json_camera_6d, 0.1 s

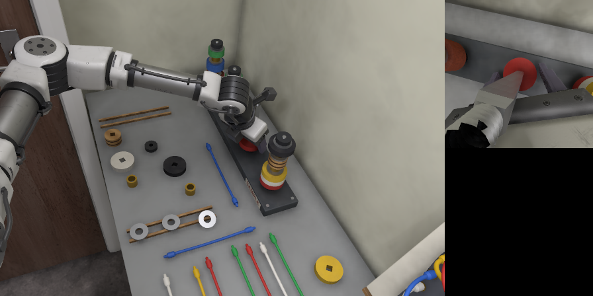R 71 -21 969, 22 39 90, 74 54 -41, 72. Base. Camera 1555, 8 -67 -74
{"arm": {"position": [0.071, -0.021, 0.969], "rotation": [0.640, -0.751, 0.165, 0.736, 0.536, -0.414], "gripper": 0.072}, "base": [0.000, 0.000, 0.000]}

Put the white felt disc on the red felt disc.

{"arm": {"position": [0.061, -0.017, 0.959], "rotation": [0.640, -0.751, 0.165, 0.736, 0.535, -0.415], "gripper": 0.072}, "base": [0.000, 0.000, 0.000]}
